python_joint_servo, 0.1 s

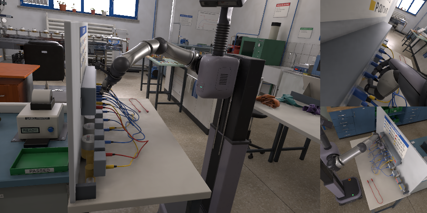R joints 111 -4 51 59 94 85 -22, 626 -11 1035, 43 7 -90, -5 -99 -10, 6, tips 15 26 90, 15 50 92, 6 38 53, -8 36 47. Torso joints 818. Base. Camera 648 1034 1352, -28 -90 -32, -96 26 10
arm.servo_j([1.942, -0.061, 0.895, 1.023, 1.644, 1.491, -0.391])
arm.gripper.move(0.006)
arm.move_thumb(0.015, 0.026, 0.090)
arm.move_index(0.015, 0.050, 0.092)
arm.move_middle(0.006, 0.038, 0.053)
arm.move_ring(-0.008, 0.036, 0.047)
torso.move(0.818)
base.move(0.000, 0.000, 0.000)

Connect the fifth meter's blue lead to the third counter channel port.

arm.servo_j([2.023, -0.017, 0.918, 1.149, 1.664, 1.522, -0.344])
arm.gripper.move(0.015)
arm.move_thumb(0.015, 0.021, 0.090)
arm.move_index(0.014, 0.058, 0.091)
arm.move_middle(0.006, 0.038, 0.058)
arm.move_ring(-0.008, 0.035, 0.051)
